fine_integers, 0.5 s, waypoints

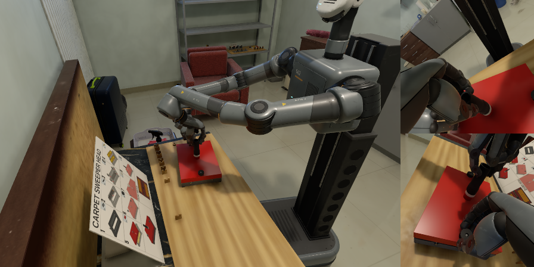R 558 -164 78, -20 4 -98, 22 97 0, 17, tips 17 27 123, 25 60 124, 6 61 124, -14 43 56. L 556 -52 153, 0 -1 -100, 95 32 0, 18, tips 18 -29 124, 25 -64 125, 6 -63 125, -13 -42 57. Base. Camera 633 766 748, -10 -82 -56, -99 13 -3
55841,-16442,7753,-3310,-29172,-315,1668,1673,2745,12326,2470,6022,12427,560,6104,12356,-1359,4311,5594,55603,-5193,15347,18289,25439,-74,1806,1774,-2900,12362,2505,-6403,12476,560,-6308,12459,-1349,-4213,5671,0,0,0

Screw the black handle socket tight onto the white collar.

55819,-16369,7765,-3303,-29169,-302,213,1769,3709,12121,2476,5676,12325,560,5569,12205,-1343,4267,5631,55464,-5106,15316,5227,30952,25,2604,1717,-2676,12366,2520,-6865,12477,560,-6753,12453,-1329,-4140,5690,-8,-1,2
